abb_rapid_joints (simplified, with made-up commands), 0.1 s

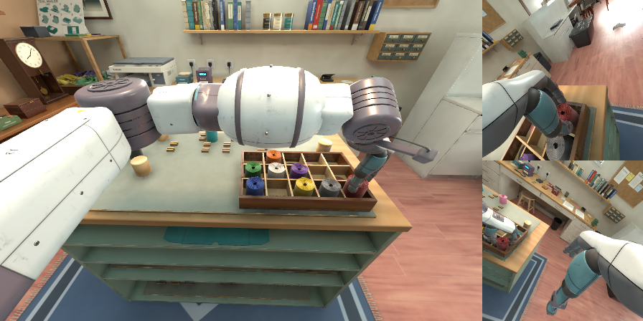R joints 36 81 48 116 88 -103 20, 511 -557 336, 0 0 -100, 100 0 0, 119, tips 21 -14 152, 30 130 154, 6 130 155. L joints 127 9 -87 105 62 -67 53, 636 -293 94, 2 -2 -100, -67 74 -3, 47, tips 22 -22 153, 30 -89 155, 6 -89 154. Torso joints 291. Base. Head 4 38. Camera 261 6 433, 79 6 -61, 7 -100 0
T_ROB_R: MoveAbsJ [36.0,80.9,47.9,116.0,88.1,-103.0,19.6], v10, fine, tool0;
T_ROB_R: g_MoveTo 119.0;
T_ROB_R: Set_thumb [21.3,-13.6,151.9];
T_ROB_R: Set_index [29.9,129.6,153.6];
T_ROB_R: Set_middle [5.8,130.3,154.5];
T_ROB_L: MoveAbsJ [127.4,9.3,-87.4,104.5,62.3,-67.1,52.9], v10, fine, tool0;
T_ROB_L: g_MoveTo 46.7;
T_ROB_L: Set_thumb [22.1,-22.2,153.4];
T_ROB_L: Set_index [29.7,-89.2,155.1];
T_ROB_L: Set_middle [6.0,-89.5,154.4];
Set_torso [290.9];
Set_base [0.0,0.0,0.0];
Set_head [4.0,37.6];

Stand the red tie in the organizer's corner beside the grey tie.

T_ROB_R: MoveAbsJ [36.2,81.0,48.1,115.9,88.3,-103.1,19.6], v10, fine, tool0;
T_ROB_R: Set_thumb [21.3,-13.5,151.9];
T_ROB_R: Set_index [30.0,129.5,153.6];
T_ROB_L: MoveAbsJ [126.7,9.4,-88.4,104.8,61.0,-66.4,53.5], v150, fine, tool0;
T_ROB_L: g_MoveTo 31.7;
T_ROB_L: Set_thumb [22.1,-28.2,152.4];
T_ROB_L: Set_index [29.2,-84.1,154.1];
T_ROB_L: Set_middle [6.1,-87.3,154.0];
Set_torso [289.1];
Set_base [0.0,0.1,0.0];
Set_head [3.8,37.6];
